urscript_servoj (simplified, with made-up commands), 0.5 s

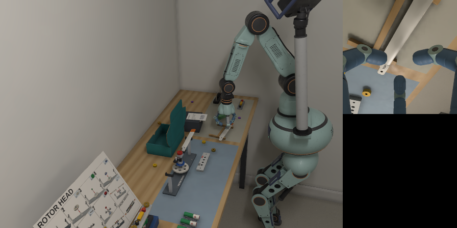R joints -19 19 136 -7 17 -146, 294 113 63, 0 1 -100, -99 14 0, 38, tips 0 -27 133, 24 13 133, -23 13 133. Torso joints 271. Base. Camera -10 1701 1040, 32 -81 -48, -94 -34 -6
servoj([-0.3353, 0.3315, 2.3768, -0.1276, 0.3027, -2.5450])
rq_move(186)
set_thumb([0.000, -0.027, 0.133])
set_index([0.024, 0.013, 0.133])
set_middle([-0.023, 0.013, 0.133])
set_torso([0.271])
set_base([0.000, 0.000, 0.0000])

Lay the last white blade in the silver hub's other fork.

servoj([-0.3327, 0.4140, 2.3626, -0.1623, 0.2356, -2.5074])
set_thumb([0.000, -0.028, 0.133])
set_index([0.024, 0.013, 0.132])
set_middle([-0.023, 0.013, 0.132])
